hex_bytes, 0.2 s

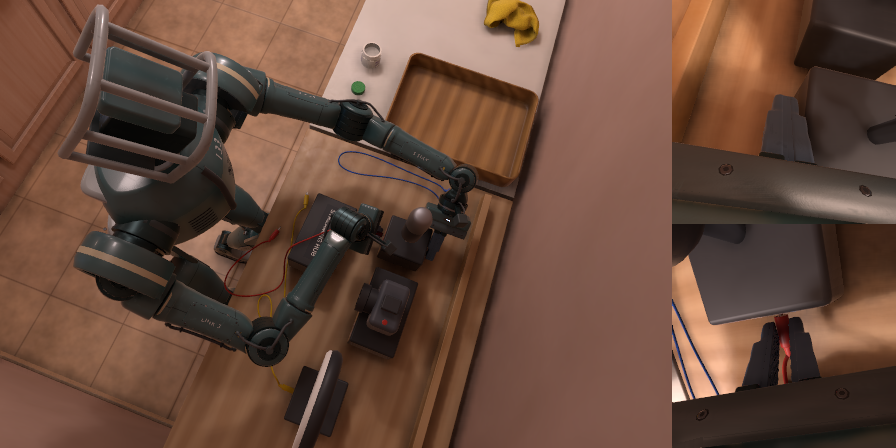R 165 1122 364, 42 89 20, -32 35 -88, 11. L 297 1114 307, -27 65 -72, -94 0 35, 0. Base. Camera 1171, 5 94 33, 100 -5 0

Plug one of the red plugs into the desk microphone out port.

8467FE818800800800FF0802819805800800800FFF800800800
